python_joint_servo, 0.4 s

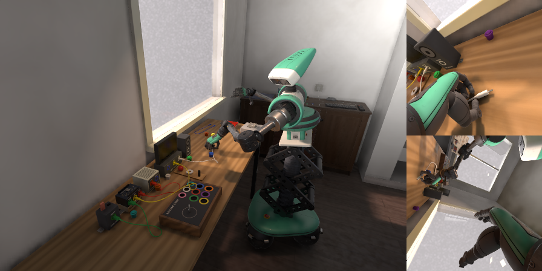R joints 13 56 8 114 140 -51 -134, 514 -215 295, 85 51 -14, -44 82 35, 96, tips 15 -12 123, 21 106 124, 4 106 125, -13 107 122, -28 104 102. L joints 59 56 -70 116 28 -83 94, 509 222 1, 3 -6 -100, -84 -54 1, 7, tips 17 -31 106, 18 -63 107, 7 -43 74, -10 -40 66, -21 -39 59. Torso joints 209. Base. Camera -35 1515 746, 39 -82 -41, -90 -43 0
right.servo_j([0.226, 0.971, 0.146, 1.982, 2.436, -0.884, -2.336])
right.gripper.move(0.096)
right.move_thumb(0.015, -0.012, 0.123)
right.move_index(0.021, 0.106, 0.124)
right.move_middle(0.004, 0.106, 0.125)
right.move_ring(-0.013, 0.107, 0.122)
right.move_little(-0.028, 0.104, 0.102)
left.servo_j([1.033, 0.980, -1.230, 2.020, 0.481, -1.451, 1.644])
left.gripper.move(0.007)
left.move_thumb(0.017, -0.031, 0.106)
left.move_index(0.018, -0.063, 0.107)
left.move_middle(0.007, -0.043, 0.074)
left.move_ring(-0.010, -0.040, 0.066)
left.move_little(-0.021, -0.039, 0.059)
torso.move(0.209)
base.move(0.000, 0.000, 0.000)

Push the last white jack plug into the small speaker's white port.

right.servo_j([0.229, 0.971, 0.143, 1.980, 2.435, -0.884, -2.336])
left.servo_j([1.018, 0.973, -1.238, 2.002, 0.462, -1.433, 1.650])
left.move_index(0.018, -0.063, 0.108)
